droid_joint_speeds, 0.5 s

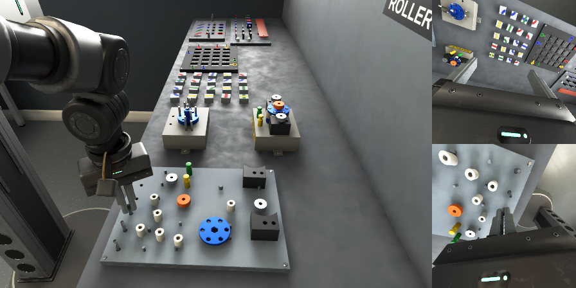R joints 100 42 -123 126 -65 -8 55, 409 -292 30, 0 0 -100, -91 -42 0, 5. L joints 132 15 -131 77 -74 46 143, 590 229 332, 0 0 -100, 0 100 0, 110. Torso joints 759. Base. Camera 573 -646 449, 2 79 -62, 100 -3 -2

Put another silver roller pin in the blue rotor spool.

[0.28, -0.17, 0.15, 0.08, -0.12, 0.34, 0.27, 1.00, 0.00, 0.00, -0.01, -0.01, 0.00, 0.01, -0.01, 0.00, -0.002, 0.000, 0.000, 0.000]
